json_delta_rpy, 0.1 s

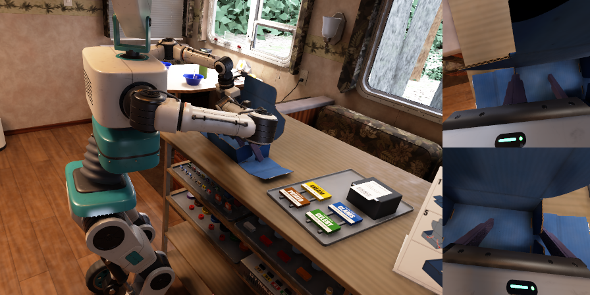R 538 -49 19, 58 3 -81, 5 -100 0, 125. L 543 137 84, 30 2 -95, 7 -100 0, 0. Base. Camera -179 -1020 628, 45 77 -45, 88 -46 11

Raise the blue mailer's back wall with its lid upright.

{"right": {"position": {"x": -0.7, "y": -2.1, "z": 9.9}, "rotation": {"roll": 0.0, "pitch": -0.6, "yaw": 0.2}}}
